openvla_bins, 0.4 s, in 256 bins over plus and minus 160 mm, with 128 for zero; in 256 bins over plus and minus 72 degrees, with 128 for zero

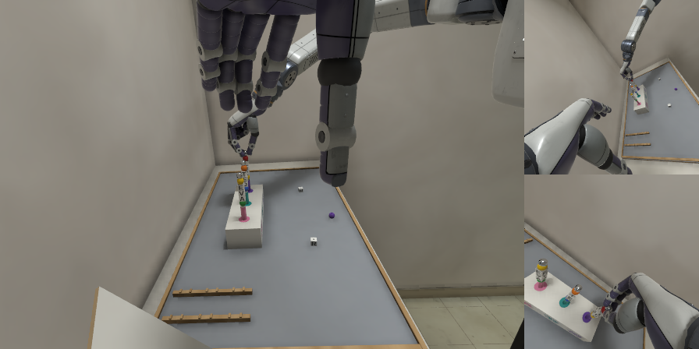R -46 -65 719, 7 92 39, -100 7 2, 3, tips 15 37 124, 24 55 125, 6 55 125, -10 43 56, -22 42 51. L 19 -38 199, -4 80 60, 41 56 -72, 96, tips 15 12 123, 21 -106 124, 4 -106 125, -13 -107 122, -28 -104 102. Base. Camera 408, -7 -92 -39

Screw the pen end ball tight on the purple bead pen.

127 128 128 133 198 158 0 128 128 128 128 128 128 128 128 128 128 128 128 128 128 128 128 128 128 128 128 128 255 128 128 128 128 128 128 128 128 128 128 128 128 128 128 128 128 128 128
